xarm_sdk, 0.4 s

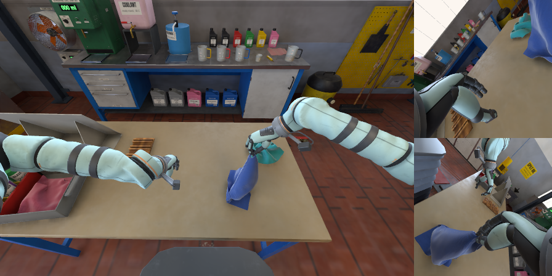R 424 -165 1077, 0 0 -100, 18 98 0, 0, tips 12 39 103, 18 45 105, 3 43 104. L 380 121 1013, 0 0 -100, -98 19 0, 38, tips 12 -14 105, 18 -64 105, 3 -65 105. Base. Head 0 45. Camera 86 0 1505, 69 0 -72, 0 -100 0
right.set_servo_cartesian([424.4, -165.3, 1076.8, -180.0, 0.0, 169.6])
right.set_gripper_position(0)
right.move_thumb(12.2, 38.8, 102.7)
right.move_index(18.4, 45.1, 104.5)
right.move_middle(3.3, 43.3, 103.9)
left.set_servo_cartesian([379.6, 120.8, 1012.9, 180.0, -0.1, -100.7])
left.set_gripper_position(398)
left.move_thumb(12.4, -14.0, 104.6)
left.move_index(17.8, -64.3, 105.5)
left.move_middle(3.2, -64.5, 105.4)
base.move(0.0, 0.0, 0.0)
head.move(0.1, 45.0)

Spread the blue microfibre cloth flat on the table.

right.set_servo_cartesian([426.5, -201.3, 1033.0, -180.0, -0.2, 163.9])
right.move_thumb(18.4, 68.4, 83.5)
right.move_index(16.1, 23.9, 92.4)
right.move_middle(4.2, 33.8, 98.8)
left.set_servo_cartesian([386.2, 128.7, 1008.5, 179.9, -0.1, -99.4])
left.set_gripper_position(379)
left.move_thumb(12.3, -14.3, 104.6)
left.move_index(17.8, -63.3, 105.4)
left.move_middle(3.2, -63.5, 105.4)
base.move(0.0, -0.2, 0.0)
